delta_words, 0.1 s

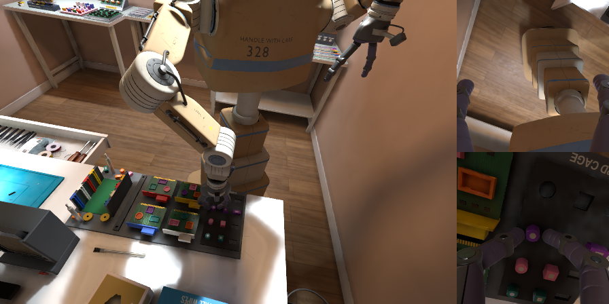R 21 658 361, 0 100 0, 99 0 12, 19, tips 0 -17 146, 0 18 147. L 381 251 588, 0 100 0, -93 0 -38, 126, tips 0 75 146, 0 -74 147. Base. Camera 689, 8 72 69, 99 -11 0

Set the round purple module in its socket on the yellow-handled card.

R down 1 close 19t500505500i500495500 L right 0 tipaway 0 B500500500
